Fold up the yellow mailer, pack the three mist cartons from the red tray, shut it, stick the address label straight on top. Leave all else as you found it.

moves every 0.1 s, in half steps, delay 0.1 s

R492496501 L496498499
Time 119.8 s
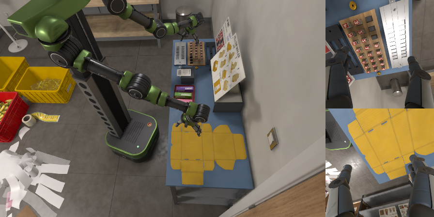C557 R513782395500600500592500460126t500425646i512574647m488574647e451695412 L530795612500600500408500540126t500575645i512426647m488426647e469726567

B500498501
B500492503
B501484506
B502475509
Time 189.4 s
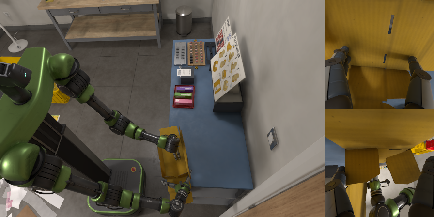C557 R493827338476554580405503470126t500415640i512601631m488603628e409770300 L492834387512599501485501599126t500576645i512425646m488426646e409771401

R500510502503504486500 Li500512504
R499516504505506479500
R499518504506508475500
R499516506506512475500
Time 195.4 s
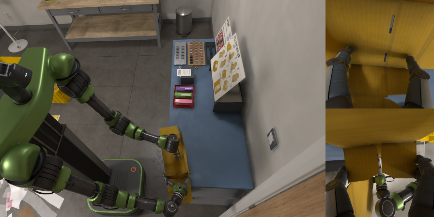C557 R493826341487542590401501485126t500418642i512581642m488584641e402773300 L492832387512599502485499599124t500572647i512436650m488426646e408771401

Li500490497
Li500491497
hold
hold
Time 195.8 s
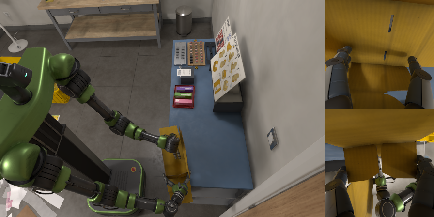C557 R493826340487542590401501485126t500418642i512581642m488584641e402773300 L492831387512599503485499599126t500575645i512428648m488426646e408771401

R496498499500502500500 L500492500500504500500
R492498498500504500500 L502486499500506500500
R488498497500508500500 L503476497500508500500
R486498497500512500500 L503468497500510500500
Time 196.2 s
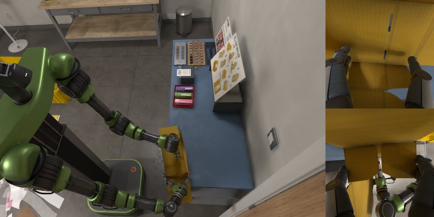C557 R492826340488542590401501486126t500419642i512581642m488584641e401773301 L492830387512599503487499599126t500575645i512426647m488426646e408771401

R484498496500514500500 L500458500500512500500
R484498496500514498500 L497452503500514500500
R485498494500514498500 L494448507500514500500
R484498496500514500500 L494448509500514500500
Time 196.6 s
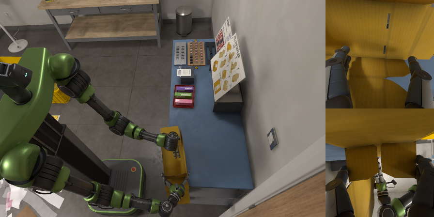C557 R490826339495542591400501494126t500420642i512581642m488584641e395775301 L493823386512599502494499600126t500575645i512426647m488426646e408771401

R484498496500514500500 L493450513500514500500
R484498496500512500500 L493454513500512500500
R486500497500510500500 L492462515500512500500
R488500497500508500500 L493470513500510500500
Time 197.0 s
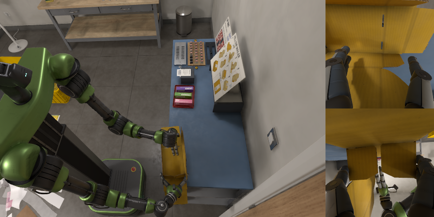C557 R488826339502542591400501502126t500420642i512581642m488583641e388777302 L492815388512599501501499600126t500576645i512426647m488426646e406772402

R492500500500506500500 L494482509
hold
hold
hold
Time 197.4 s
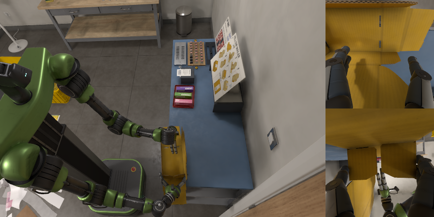C557 R487826338505542591400501505126t500420642i512581642m488583641e385778303 L491812389512599501505499600126t500576645i512426647m488426646e405773403

L494524492499490498500
L490550483499482496500
L490568481499484498500
L497572487500490500500
L504570493
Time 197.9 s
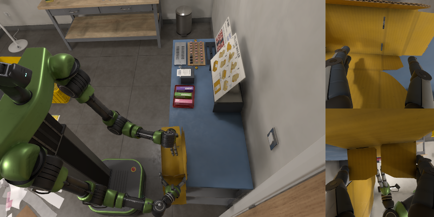C557 R487826338505542591400501505126t500420642i512581642m488583641e385778303 L490818387513599501498499600126t500576645i512426647m488426646e404773402

L505566495
L505552495
L503538497500500500500
L500528500
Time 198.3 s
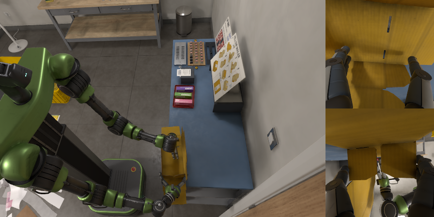C557 R487826338505542591400501505126t500420642i512581642m488583641e385778303 L491830386512599502496499600126t500576645i512426647m488426646e405772402

L498524501
L498524501
L498522501
L498520501
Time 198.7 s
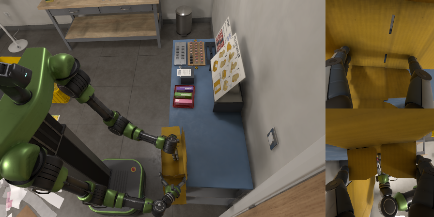C557 R487826338505542591400501505126t500420642i512581642m488583641e385778303 L492834386512599501496499600126t500576645i512425646m488426646e406772402

hold
R501500502500496500500m500497502
R501500506500492502500m500495503
R502502509501486502500 Li500502501
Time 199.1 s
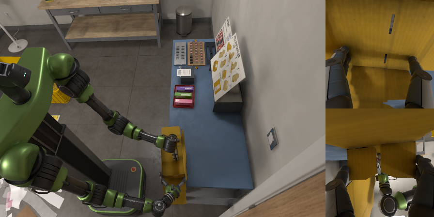C557 R487826338504542591400501505126t500419642i512581642m488583642e386778303 L492834386513599499497501600126t500576645i512424646m488426646e406772402

R501502513501484502500m500495502 Lt500499501
R501502513501482504500
R501502515501482504500i500498501 Li500502501
R501502515501482504500 Lt500498501
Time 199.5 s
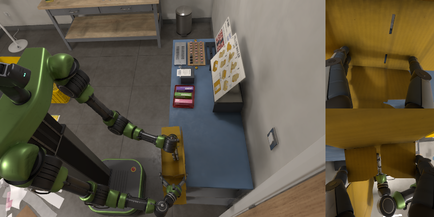C557 R487826339497541591400499497126t500418642i512581642m488582642e390777302 L492834386513599499497501600126t500577645i512425646m488426646e406772402

R501502513501484504500
R501504515501486504500 Li500502501
R499504514501488504500i500498501
R498502510m500496502 Lt500497501i500503501
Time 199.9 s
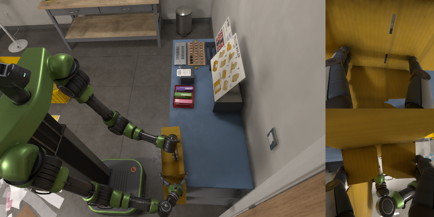C557 R487827340490540591401497490126t500416640i512581642m488582642e395775301 L492834386512599499496501600126t500577645i512425646m488426646e406772402

R497502505500496502500
R497502503500502502500
R498502501500504502500m500494503
R498502501500504502500 Lt500497501
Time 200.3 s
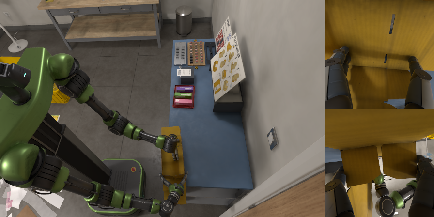C557 R487827341488540591401497489126t500416640i512582642m488584641e396775301 L492834386512599499496501600126t500576645i512425646m488426646e406772402

Lt500497501
Li500504502
hold
Li500505502
hold
L496512499t500499500i500502501m500497498
L496506499t500500499
L496500499t500501500m500498499
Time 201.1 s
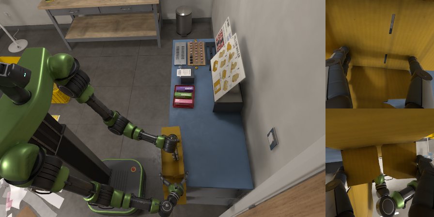C557 R488827341489540591401497490126t500416640i512582642m488584641e396775301 L492834386512599499496501600126t500576645i512424645m488425646e406772402

L496494501
L496484501i500501500
L498472501i500499500
L493450504t500501499
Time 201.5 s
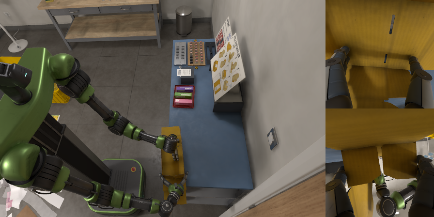C557 R488827341489540591401496490126t500417641i512582641m488584641e395776301 L491833386512599501496500600126t500577644i512426646m488423645e406772402

L487428511i500498499
L476410521i500499499
L470400532i500499499
L470416532
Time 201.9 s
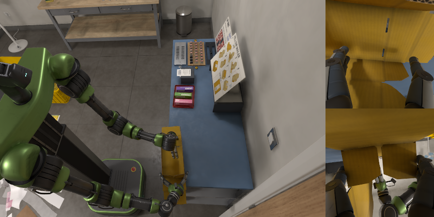C557 R488827341490540591401496490126t500417641i512582641m488584641e395776301 L490823387513599502496499600126t500578644i512424645m488423645e404773402

L478448522
L489478510
R498500500
hold
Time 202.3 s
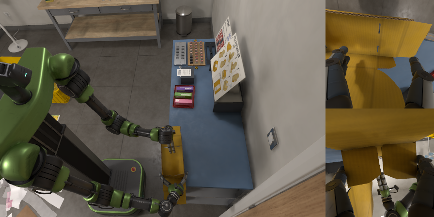C557 R487827341490540591401496490126t500417641i512582641m488584641e395776301 L486812391513599501496499600126t500578643i512423645m488423645e401774404

hold
L506474483501500480500t500497502i500503502m500505502
L512448466500500459500t500490502i500511502m500512502
L518426451499500442500t500489501m500512501
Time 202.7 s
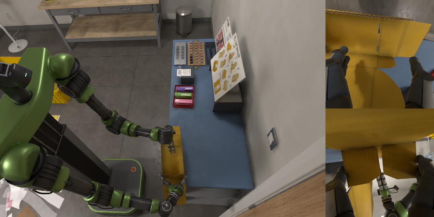C557 R487827341490540591401496490126t500417641i512582641m488584641e395776301 L487812391514599502496499600126t500578644i512424645m488424645e401774404

L520422449500502438500t500488500i500512500m500512500
L524428452502502441500t500488500i500511500m500511500
L528438459500502449500t500488500i500511500m500511500
L537456474500500467500t500488500i500511500m500511500
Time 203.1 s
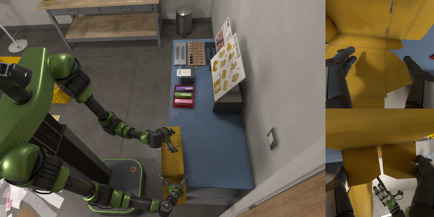C557 R487827341490540591401496490126t500417641i512582642m488584641e395776301 L491799383546589502496499600107t500563645i512439647m488440647e394776404

L544474488t500496500i500503500m500502500
L550490497499500494500t500486500i500511500m500510500
L551498502t500497500i500501500m500501500
L551502502t500487500i500509500m500510500
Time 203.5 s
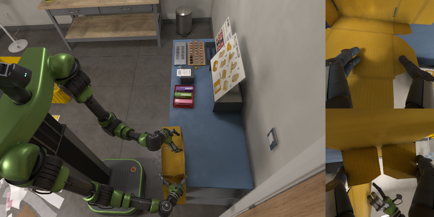C557 R487827341490540591401496490126t500417641i512582642m488584641e395776301 L498793379558581502497500600086t500552646i512448647m488449647e396776402

L549504503t500503500i500499500m500500499
L532504504t500504500m500499500
L516502502
Lm500498500
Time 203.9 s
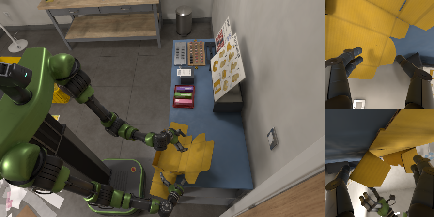C557 R487827341489540591401496490126t500422644i512579643m488578644e395776301 L507794379559581502497500600078t500548646i512452647m488453647e401774400

hold
hold
L459500490482506508500
L423502480463514516500
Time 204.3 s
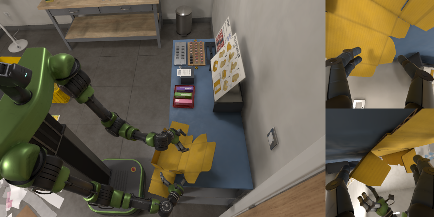C557 R487827341489540591401496490126t500423644i512579643m488578644e395776301 L507794379559581502497500600082t500550646i512451647m488451647e402773400

L392502472449518523500
L382502470445520526500
L380502469445522526500
L380504467443522525500
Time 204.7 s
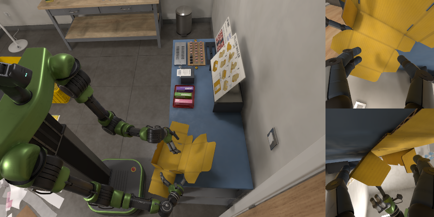C557 R487827341489540591401496490126t500423644i512579643m488578644e395776301 L493795375549584478504524597083t500550646i512451647m488451647e393777406

L382508468443522525500
L384512470443520525500
L388520479445520526500
L390528486447520524500
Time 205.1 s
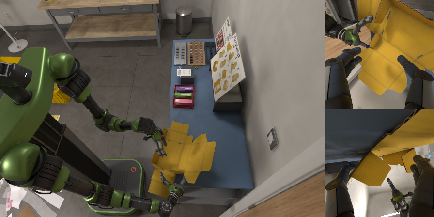C557 R487827341489540591401496490126t500423644i512579643m488578644e395775301 L473796369533577446509554583083t500550646i512451647m488451647e380780413

L395534491449520523500
L399538490452518521500
L424542490458516519500
L452550486468512515500
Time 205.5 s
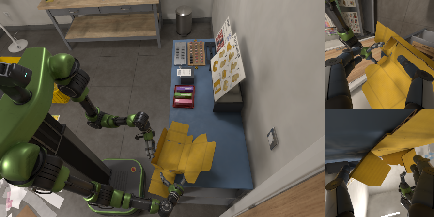C557 R487827341489540591401496490126t500423644i512579643m488578644e395775301 L455801366516561422508578563083t500550646i512451647m488451647e365780418

L483558486477508511500
L502560484484506506500
L514552485
L518538486
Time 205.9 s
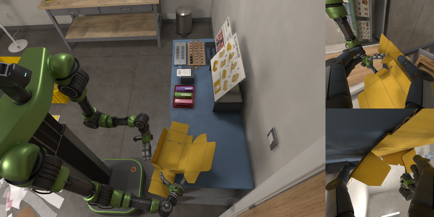C557 R487827341489540591401496490126t500423644i512579643m488578644e395775301 L449810363507548413505587549083t500550646i512451647m488451647e360779418

L513522491
L507510496
hold
hold
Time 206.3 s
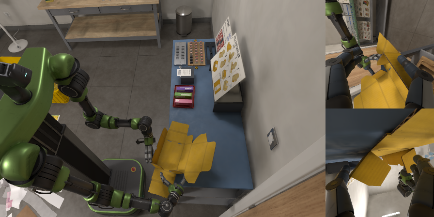C557 R487827341489540591401496490126t500423644i512579643m488578644e395775301 L452815361506547412506588547083t500550646i512451647m488451647e363780418

hold
R498498500499498496500t500508502i500499502m500498502 L510494494500496500500
R500498500496496491500t500516502i500491504m500491503 L519490488500494500500
R504496499497494487500t500515501i500489503m500490502 L529490480500492500500
R508494500497492487500t500501500i500488502m500490501 L530492478500490500500
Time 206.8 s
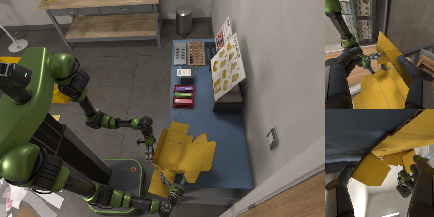C557 R487827341489541591401498490126t500430645i512578645m488575646e395775301 L454814361508547412505588547083t500550646i512451647m488451647e364780418

R510494500497490487500t500493500i500488501m500488500 L532494477500490500500
R510494500497490487500t500493500i500488500m500488500 L530494476500488500500
R512494503495488485500t500505501i500499500m500500501 L526496475500488500500
R512494501497488485500t500518503i500496502m500496502 L522496476500486500500
